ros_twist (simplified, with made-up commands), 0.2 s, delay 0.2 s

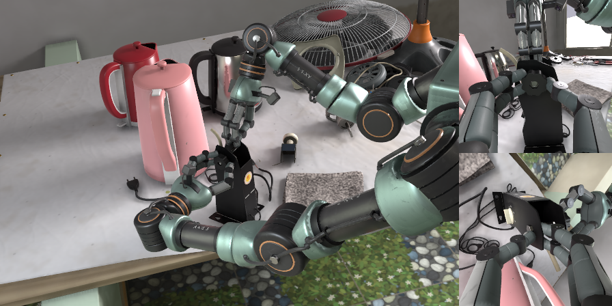R 604 -58 204, 6 50 -87, 1 87 50, 2, tips 0 -9 142, 12 10 145, -12 10 145. L 603 13 184, -5 -100 3, -98 4 -18, 24, tips 0 21 145, 12 -21 146, -12 -20 146. Camera -47 902 1004, 47 -66 -58, -85 -52 -9

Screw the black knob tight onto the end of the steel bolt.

right_twist: {linear: {x: 0.000, y: 0.000, z: 0.000}, angular: {x: 0.00, y: 0.00, z: 0.00}}
right_gripper: {position: 0.000}
right_thumb: {thumb_x: 0.000, thumb_y: 0.000, thumb_z: 0.000}
right_index: {index_x: 0.000, index_y: 0.000, index_z: 0.000}
right_middle: {middle_x: 0.000, middle_y: 0.000, middle_z: 0.000}
left_twist: {linear: {x: 0.000, y: 0.000, z: 0.002}, angular: {x: -0.01, y: 0.01, z: -0.07}}
left_gripper: {position: 0.010}
left_thumb: {thumb_x: 0.000, thumb_y: 0.000, thumb_z: 0.000}
left_index: {index_x: 0.000, index_y: 0.000, index_z: 0.000}
left_middle: {middle_x: 0.000, middle_y: 0.000, middle_z: 0.000}
